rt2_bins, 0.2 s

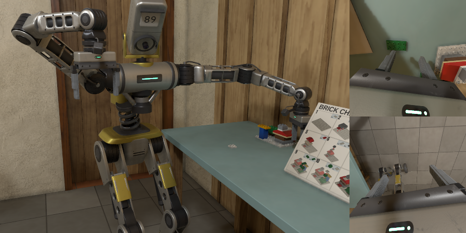R 369 -321 344, 0 0 -100, 0 -100 0, 110. L 439 570 69, 0 0 -100, -89 45 0, 62. Base. Camera 1286 -647 497, -81 53 -23, 55 84 1

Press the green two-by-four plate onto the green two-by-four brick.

0 128 128 128 128 128 128 0 145 119 114 128 129 149 112 128 128 128
